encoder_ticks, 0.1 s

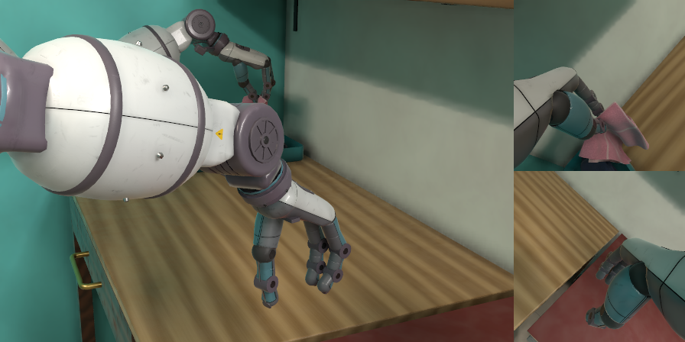R joints 41 79 -52 110 64 -38 15, 578 -439 139, -1 0 -100, 94 35 -1, 62, tips 21 17 154, 30 99 155, 6 99 154. L joints 40 25 8 84 37 -68 -28, 823 459 205, 26 4 -96, -93 28 -24, 0, tips 21 -50 154, 30 -67 155, 4 -59 154. Torso joints 553. Base. Camera 288 -1158 543, 30 91 -30, 95 -31 1
2512,2949,1456,3300,2777,1617,2217,62,21,17,154,30,99,155,6,99,154,2502,2329,2135,3000,2466,1277,1731,0,21,-50,154,30,-67,155,4,-59,154,553,0,0,2048

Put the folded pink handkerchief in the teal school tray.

2513,2950,1457,3301,2778,1618,2217,62,21,17,154,30,99,155,6,99,154,2523,2329,2167,2944,2420,1331,1759,0,26,-89,134,29,-41,142,7,-48,147,553,0,0,2048
